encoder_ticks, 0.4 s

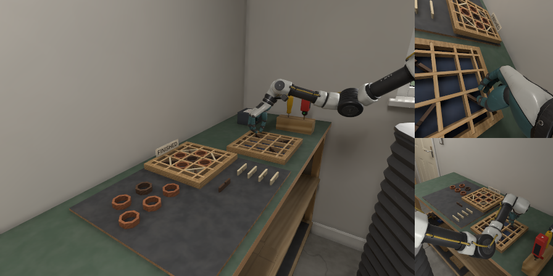R joints 30 40 73 53 -75 -29, 536 -481 60, -3 0 -100, 95 31 -3, 12, tips 15 33 124, 23 60 125, 6 60 125, -10 40 66, -21 39 59. Torso joints 396. Base. Camera 670 676 469, 9 -93 -36, -100 -9 -2
2387,2498,2883,2649,1195,1719,12,15,33,124,23,60,125,6,60,125,-10,40,66,-21,39,59,396,0,0,2048

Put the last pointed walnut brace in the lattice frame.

2387,2381,2958,2414,1201,1960,12,15,33,124,24,60,125,6,60,125,-10,40,66,-21,40,59,396,0,0,2048
